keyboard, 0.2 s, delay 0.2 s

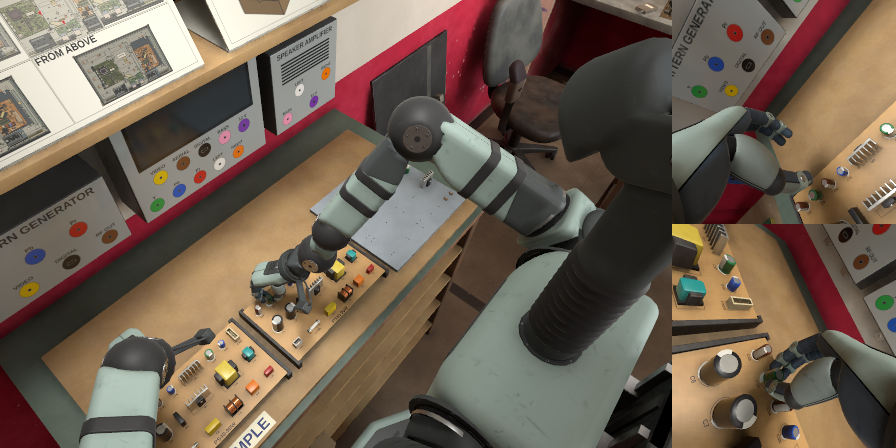R -115 852 489, -2 100 0, -97 -2 22, 8, tips 13 29 103, 20 50 105, 5 49 104, -8 36 47. L -288 750 304, 0 100 0, 75 0 -66, 44, tips 12 -11 104, 20 -67 105, 5 -67 106, -9 -34 55. Base. Camera 904, 2 78 63, 100 -3 0

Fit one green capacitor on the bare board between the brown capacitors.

R> f2 x8
